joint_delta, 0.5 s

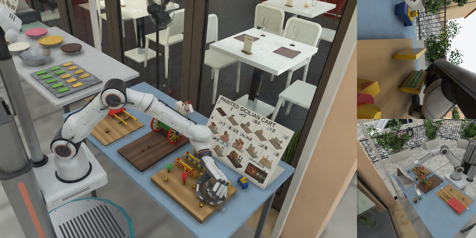R joints 36 36 89 -87 70 35, 440 -544 16, -66 -28 -70, 40 -92 -1, 0, tips 25 50 154, 26 80 157, 9 61 100, -14 57 89, -30 56 80. Torso joints 386. Base. Camera -170 -1114 1048, 50 64 -59, 80 -59 3

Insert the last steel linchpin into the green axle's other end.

R501479494510512467500t500501499i500498499m500501497r499502497l501501499 B500500500
